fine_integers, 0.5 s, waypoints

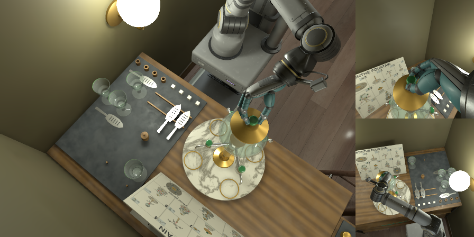R 450 269 456, 54 36 -76, 50 -86 -5, 15, tips 13 24 104, 20 53 105, 5 52 105. Base. Camera 729 252 1044, -27 -21 -94, -61 79 0
44950,26869,45563,-26579,-6907,-9656,1524,1296,2442,10445,1988,5292,10501,462,5159,10491,0,0,0

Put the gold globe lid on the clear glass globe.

44947,26866,45558,-26585,-6907,-9646,2589,1260,1815,10472,2005,5951,10531,459,5900,10547,0,-10,1
